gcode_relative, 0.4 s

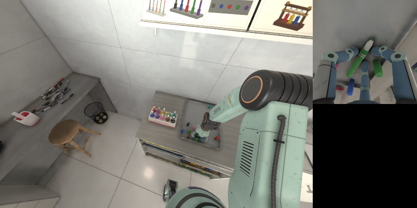R 409 23 20, 0 0 -100, -99 14 0, 34, tips 0 -25 147, 22 13 146, -22 12 147. Base. Camera 41 233 787, 58 19 -79, 31 -95 0

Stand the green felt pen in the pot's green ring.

G91 G1 X0.0 Y0.0 Z0.0 A0.0 B0.0 C0.0 S23.7
M100 (thumb) 0.0 7.2 -0.1
M100 (index) -5.2 -2.8 0.0
M100 (middle) 6.6 -3.3 -0.2
